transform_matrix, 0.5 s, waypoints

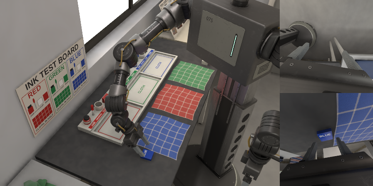R 481 -26 49, -33 47 -82, -82 -57 0, 64. L 328 401 222, 0 0 -100, 94 33 0, 110. Base. Camera 955 609 1075, -44 -62 -65, -82 57 0
right matrix: 0.470 -0.818 -0.331 0.481 -0.669 -0.575 0.471 -0.026 -0.576 0.000 -0.817 0.049; gripper: 0.064
left matrix: -0.333 0.943 0.001 0.328 0.943 0.333 -0.003 0.401 -0.003 0.000 -1.000 0.222; gripper: 0.110
base: 0.000 0.000 0.000

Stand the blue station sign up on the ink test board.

right matrix: 0.470 -0.818 -0.331 0.482 -0.669 -0.575 0.471 -0.026 -0.575 0.000 -0.818 0.018
left matrix: -0.333 0.943 0.002 0.328 0.943 0.333 -0.003 0.401 -0.003 0.001 -1.000 0.222
